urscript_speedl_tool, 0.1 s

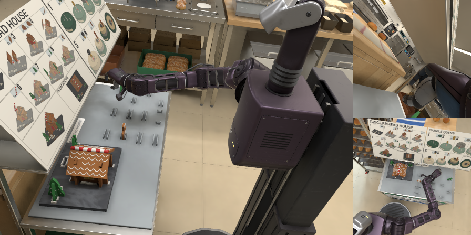R -205 703 1047, -39 79 47, -62 -60 50, 16, tips 12 19 104, 13 60 105, 5 37 62, -8 34 55, -18 33 50. Base. Camera 855, 7 63 77, 99 -11 0

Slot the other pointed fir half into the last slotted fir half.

speedl(in_tool([-0.058, 0.002, 0.056, 0.08, -0.49, -0.49]), a=5)
rq_move(203)
set_thumb([0.000, 0.000, 0.000])
set_index([0.000, 0.000, 0.000])
set_middle([0.000, 0.000, 0.000])
set_ring([0.000, 0.000, 0.000])
set_little([0.000, 0.000, 0.000])
set_base([0.000, 0.000, 0.00])
